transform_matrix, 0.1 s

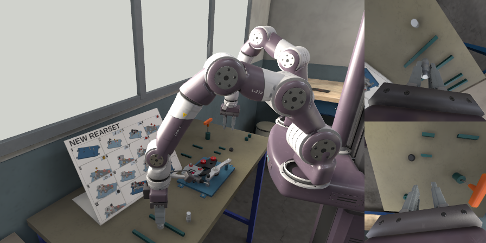R 341 -349 101, 0 0 -100, 100 0 0, 33. L 454 317 67, 0 0 -100, -35 94 0, 21. Base. Camera 216 825 623, 29 -87 -39, -95 -32 0
right matrix: -0.003 1.000 -0.002 0.341 1.000 0.003 0.000 -0.349 0.000 -0.002 -1.000 0.101; gripper: 0.033
left matrix: -0.938 -0.347 0.001 0.454 -0.347 0.938 0.001 0.317 -0.001 0.001 -1.000 0.067; gripper: 0.021
base: 0.000 0.000 0.000

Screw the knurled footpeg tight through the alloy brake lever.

right matrix: -0.002 1.000 -0.002 0.341 1.000 0.002 0.001 -0.349 0.001 -0.002 -1.000 0.101
left matrix: -0.836 -0.548 0.000 0.441 -0.548 0.836 0.000 0.279 0.000 -0.001 -1.000 0.097; gripper: 0.000
